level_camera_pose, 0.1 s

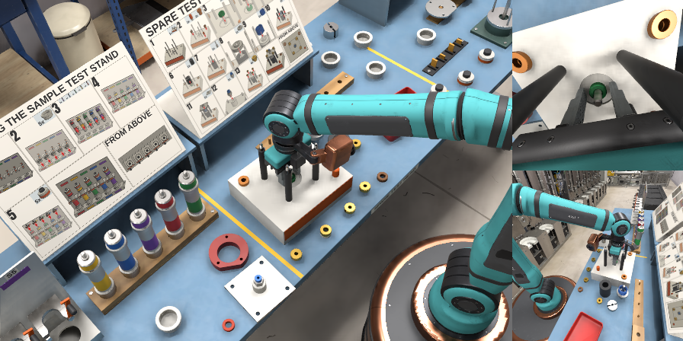R -3 1140 830, 0 100 0, 76 0 65, 38. Camera 1216, -6 80 60, 100 7 0
R499785458500600500576500565038

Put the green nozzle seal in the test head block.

R499784458501600500576499565038
